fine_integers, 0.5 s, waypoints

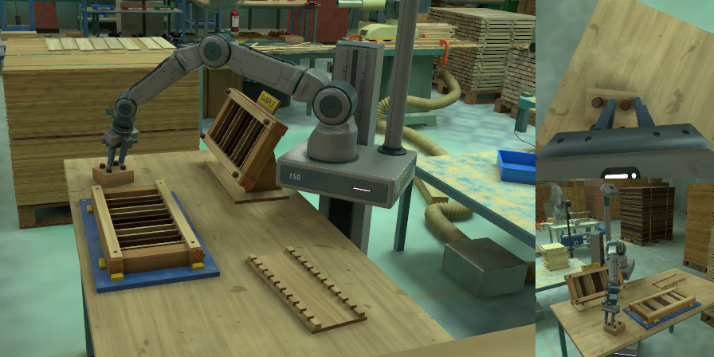R 146 -723 59, -9 -32 -94, -96 27 0, 34. Base. Camera 1730 534 754, -86 -38 -35, -42 91 4
14633,-72312,5944,17197,-22759,2963,3399,0,0,0

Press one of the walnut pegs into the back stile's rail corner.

14598,-72383,5928,17192,-22749,2988,0,1,0,2
